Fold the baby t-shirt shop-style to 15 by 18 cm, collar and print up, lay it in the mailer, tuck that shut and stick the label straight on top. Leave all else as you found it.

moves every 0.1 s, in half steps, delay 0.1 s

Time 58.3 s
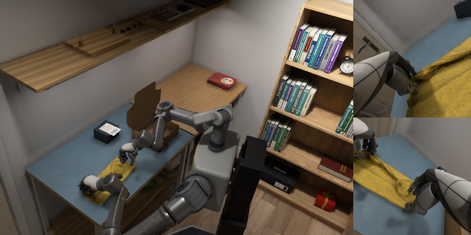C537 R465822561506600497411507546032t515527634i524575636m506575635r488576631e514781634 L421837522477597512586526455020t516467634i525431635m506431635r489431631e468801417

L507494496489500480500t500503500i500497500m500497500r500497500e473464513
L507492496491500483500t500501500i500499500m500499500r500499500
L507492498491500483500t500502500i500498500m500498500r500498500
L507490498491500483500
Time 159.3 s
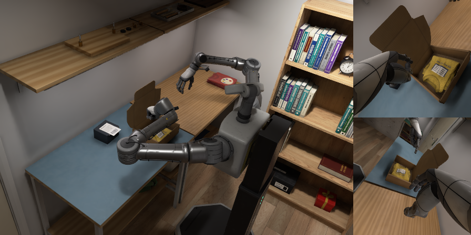C537 R544787708499600500425499434057t513514634i525588636m507588636r488588632e647736712 L496793621496600502550504413000t527415602i532381631m505457571r489459563e471759519

L479466465499536504500e503460434
Re494496500 L479466467501538504500
L476466468501538504500
L476468468500536506500
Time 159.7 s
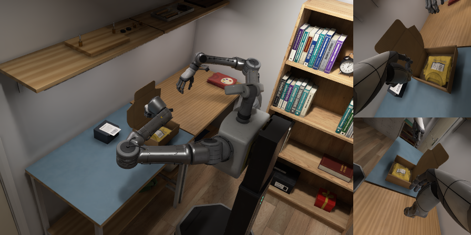C537 R544786708499600500425499434057t513514634i525588636m507588636r488588632e647735712 L490785613492600504520505402000t527415602i532381631m505457571r489459563e473749502

L476472468498536506500
L476472470499538504500
L475472472501538504500
L475474472500536506500
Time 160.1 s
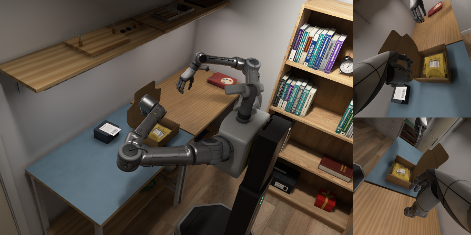C537 R544787708499600500425499434057t513514634i525588636m507588636r488588632e647735712 L486780608490599505496505400000t527415602i532381631m505457571r489459563e475744494

L475476472498534506500
L485486481499522504500
L496494493
hold
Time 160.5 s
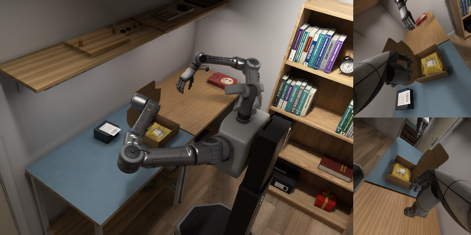C537 R544787708499600500425499434057t513514634i525588636m507588636r488588632e647735712 L481777603488599508476504403000t527415602i532381631m505457571r489459563e477741489

hold
Lt499502503i499501501
Lt496514516i498502502m500503509r500502505
Lt489549533i496504503m500491540r500501529
